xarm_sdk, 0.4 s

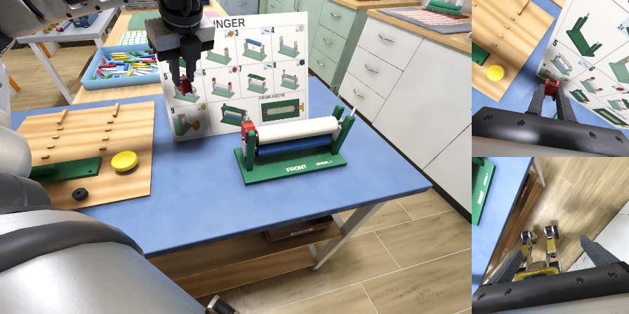R 297 -168 1120, 0 0 -100, 0 -100 0, 110. L 419 375 1053, 13 32 -94, 92 -39 -1, 23. Base. Head 32 47. Camera 108 42 1266, 58 36 -73, 53 -85 0
right.set_servo_cartesian([296.9, -168.0, 1120.3, -180.0, 0.0, 0.0])
right.set_gripper_position(850)
left.set_servo_cartesian([418.7, 374.6, 1052.6, -179.7, -20.2, 66.7])
left.set_gripper_position(175)
base.move(0.0, 0.0, 0.0)
head.move(32.0, 47.1)

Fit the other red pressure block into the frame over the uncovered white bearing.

right.set_servo_cartesian([296.8, -168.1, 1120.0, -180.0, 0.0, 0.0])
left.set_servo_cartesian([461.2, 257.2, 1070.7, -179.9, -20.2, 60.9])
left.set_gripper_position(73)
base.move(0.0, -0.1, 0.0)
